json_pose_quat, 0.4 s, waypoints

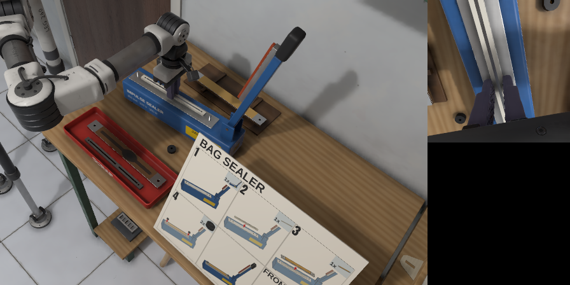R 631 179 908, 0 0 -100, -3 -100 0, 13. Base. Camera 1092 -437 1725, -26 53 -81, 83 55 9
{"arm": {"position": [0.631, 0.179, 0.908], "rotation": [0.002, -1.000, 0.016, -0.002], "gripper": 0.013}, "base": [0.000, 0.000, 0.000]}

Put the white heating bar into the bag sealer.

{"arm": {"position": [0.631, 0.179, 0.897], "gripper": 0.000}}
